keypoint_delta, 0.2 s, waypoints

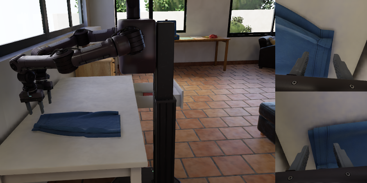R -565 494 1339, 6 99 -14, 100 -5 6, 52. L -556 496 1194, 4 99 14, -100 5 -7, 51. Base. Camera 771, -1 31 95, 100 2 0

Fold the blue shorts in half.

R498503498 L498503500499500500499500500 B500500500
